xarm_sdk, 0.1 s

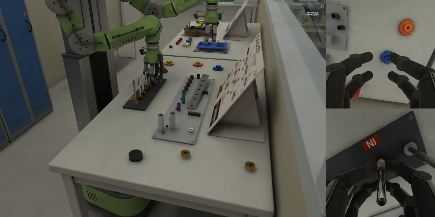R 264 2 40, 1 0 -100, 28 96 0, 9, tips 18 -11 147, 18 14 146, -18 5 146, -18 -6 145. L 434 307 171, 1 0 -100, -34 94 0, 25, tips 18 21 146, 18 -21 147, -18 -21 147, -18 21 147. Base. Camera 848 -1028 544, -41 77 -49, 89 45 -3
right.set_servo_cartesian([264.1, 2.5, 40.4, 179.9, 0.5, 163.7])
right.set_gripper_position(59)
right.move_thumb(18.4, -11.1, 146.6)
right.move_index(18.4, 13.6, 146.4)
right.move_middle(-18.4, 5.4, 145.6)
right.move_ring(-18.4, -5.9, 145.4)
left.set_servo_cartesian([434.3, 307.4, 170.9, -179.9, 0.3, -160.3])
left.set_gripper_position(169)
left.move_thumb(18.1, 20.6, 146.5)
left.move_index(18.4, -20.5, 146.8)
left.move_middle(-18.4, -21.0, 146.9)
left.move_ring(-18.4, 20.9, 146.8)
base.move(0.0, 0.0, 0.0)

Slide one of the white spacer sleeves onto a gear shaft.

right.set_servo_cartesian([264.1, 2.4, 40.3, 179.9, 0.5, 163.7])
right.set_gripper_position(75)
right.move_thumb(18.4, -12.6, 146.6)
right.move_index(18.4, 14.9, 146.5)
right.move_middle(-18.4, 6.7, 145.7)
right.move_ring(-18.4, -7.3, 145.5)
left.set_servo_cartesian([434.5, 307.5, 170.8, -179.9, 0.3, -160.3])
left.set_gripper_position(170)
left.move_thumb(18.1, 20.6, 146.4)
left.move_index(18.4, -20.8, 146.8)
left.move_middle(-18.4, -21.1, 146.9)
left.move_ring(-18.4, 21.0, 147.0)
